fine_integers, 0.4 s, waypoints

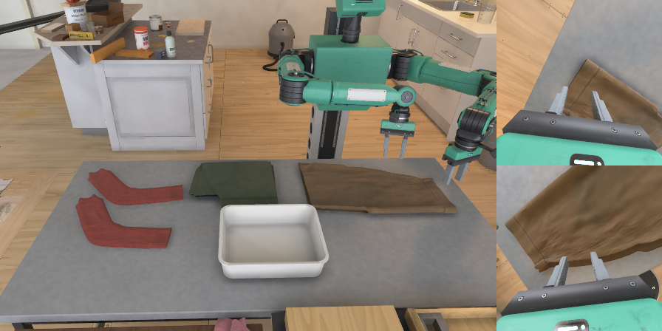R 563 75 106, 29 -3 -96, -38 -92 -8, 44. L 711 222 103, 2 -2 -100, 39 -92 2, 45. Base. Camera 1707 -474 815, -83 2 -55, 2 100 1
56301,7532,10565,-30218,6112,-4628,4425,71057,22156,10286,30596,6143,246,4512,0,0,0

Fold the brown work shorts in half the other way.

63808,21070,5727,-30904,39,-5450,4588,77091,22155,6094,31444,216,-174,4559,-19,11,-1
